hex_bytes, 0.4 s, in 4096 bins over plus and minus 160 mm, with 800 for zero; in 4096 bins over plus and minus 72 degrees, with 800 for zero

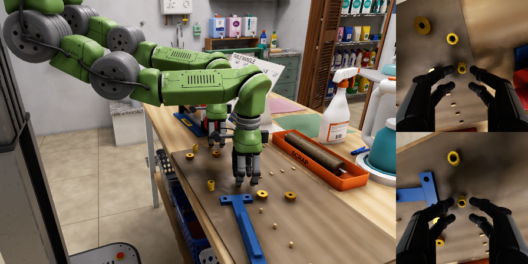R 120 405 612, 0 100 0, -4 0 100, 27, tips 18 -21 147, 18 21 146, -18 22 147, -18 -21 146. L 56 406 836, -1 100 -1, -4 1 100, 27, tips 18 21 147, 18 -22 147, -18 -21 146, -18 21 147. Base. Camera 443, -1 40 91, 100 1 0

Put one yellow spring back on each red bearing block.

7FB7FD851800800800CA38008138008007F17FF8007F280680080F7FF7FA7FE858800800800C9A8007ED8008008167FE80080F7FF8007EC7FE800800800
